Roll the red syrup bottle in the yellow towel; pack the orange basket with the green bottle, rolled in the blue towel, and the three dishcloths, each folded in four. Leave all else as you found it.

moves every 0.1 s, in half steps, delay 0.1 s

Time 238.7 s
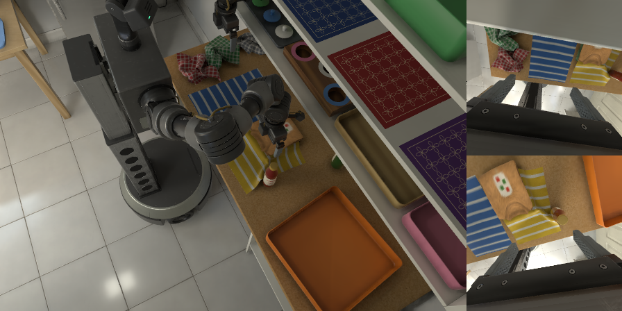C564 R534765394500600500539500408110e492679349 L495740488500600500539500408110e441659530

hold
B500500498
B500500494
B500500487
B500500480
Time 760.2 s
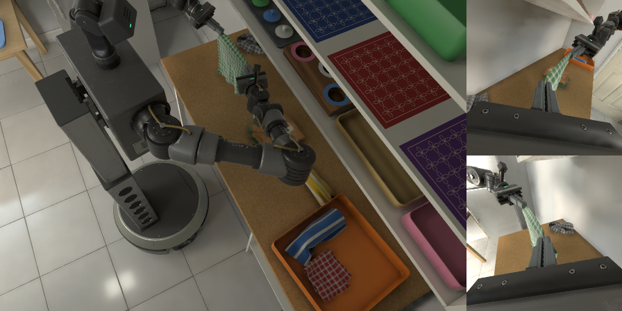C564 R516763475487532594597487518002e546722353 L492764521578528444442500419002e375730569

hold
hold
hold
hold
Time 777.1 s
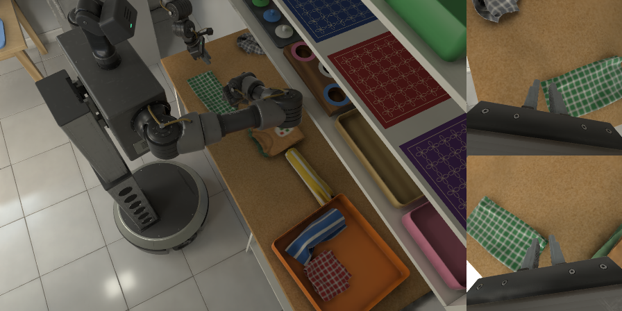C564 R509813472511587549598500479020e542721400 L476813526545589500500500400020e405723566

hold
L498498499
L500498497
hold
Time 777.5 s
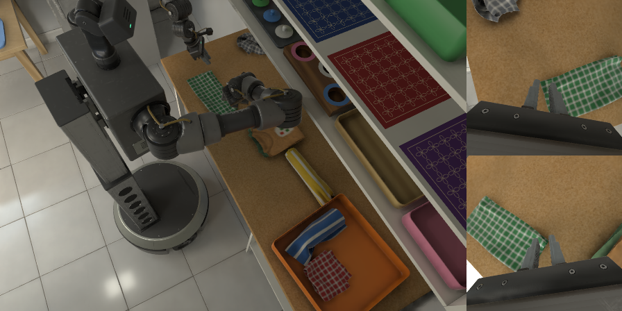C564 R509813472511587549598500479020e542721400 L476813525545589500500500400020e405723566

hold
hold
R497498500497494498500 L496498505500502500500
R496496502495488496504 L497496510500504500503
R492494507491482496500 L496494519502506501500
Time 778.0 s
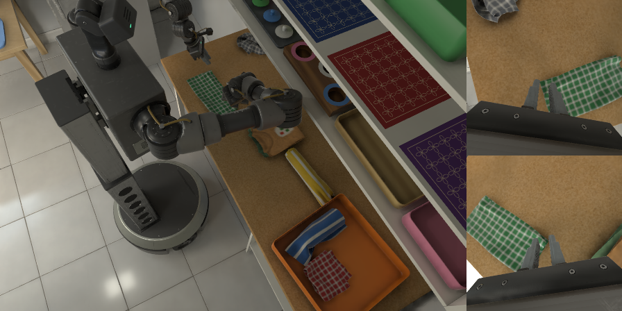C564 R509813472510587549598499481020e542721400 L475813525545589500500500400020e405723566

R490494507489476494508 L493492522502506501504
R488492509487470490500 L492490527502508501500
R487492508486466489503 L493488530503510500506
R486490509486466489500 L496488529503510500500
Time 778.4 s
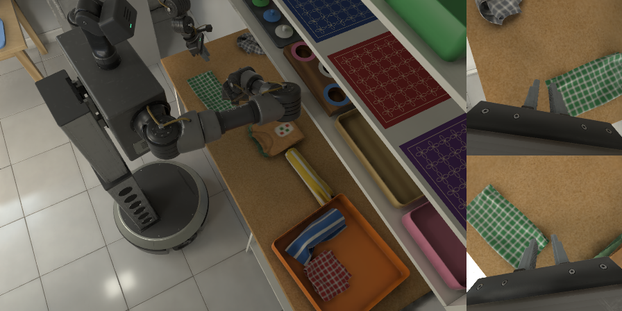C564 R507811474507590543600493500031e540716406 L474811530544590499494501400020e399721568

R486492509484466491504e482468541 L496490529502510501508
R486494509483466490500 L498490529502510501500
R486494509484464488504 L498490529503510502500
R484496508486464489500 L498492526503510502500
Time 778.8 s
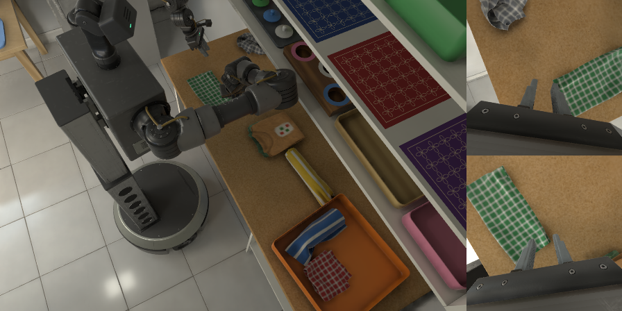C564 R505810475504594535597487522035e537711412 L474809536544590497488503401028e396719569

R486496509486464489504 L499492524503510500503
R484498508487464490500 L502492521503510500500
R483500510489464492503 L503494520502512501500
R482500511490464493500e476482532 L506496519503512502500
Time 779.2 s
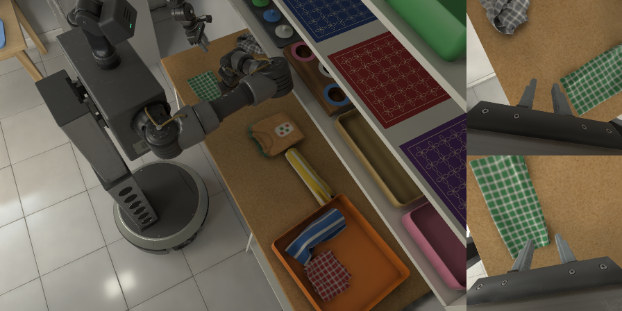C564 R501809477504596527587484547043e532708420 L473807541543590496481504402031e393718569

R483500512490462493504 L506498519503510502500e502492501
R482500511490462493500 L506500515504510501500e506492499
R482498511492462491504 L508498513503510500503e507488498
R482500511492462491500 L509500512503510500500e504500498
